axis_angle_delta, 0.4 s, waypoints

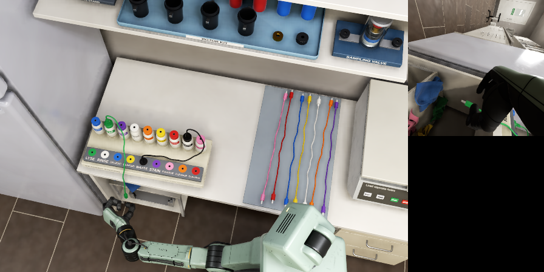R 347 612 657, 89 -16 -43, 18 98 0, 18, tips 22 30 129, 23 82 130, 8 53 90, -13 48 79. Base. Camera -177 210 2530, 41 4 -91, 6 -100 -2

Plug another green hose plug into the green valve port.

position: 3.9 -0.9 -1.0; rotation: 0.62 -0.61 -0.49 1.1; gripper: 1.7; thumb: 0.0 0.0 0.0; index: 0.0 0.0 0.0; middle: 0.0 0.0 0.1; ring: -0.1 0.0 0.1
base: 0.0 0.0 0.0
